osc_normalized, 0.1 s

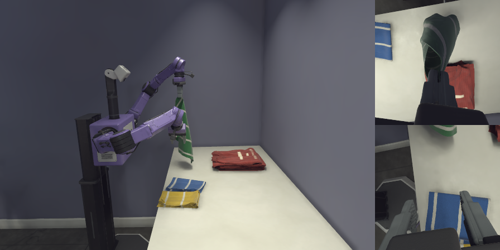R 444 -94 1071, -1 57 -82, 100 1 0, 59. L 444 204 1303, 0 0 -100, 33 95 0, 2. Base. Camera 559 -1463 1456, -4 98 -21, 100 4 -3

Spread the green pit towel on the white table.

[0.000, 0.000, 0.000, 0.000, 0.000, 0.000, -0.25, 0.000, 0.000, 0.000, 0.000, 0.000, 0.000, 0.97, 0.000, 0.000, 0.000]
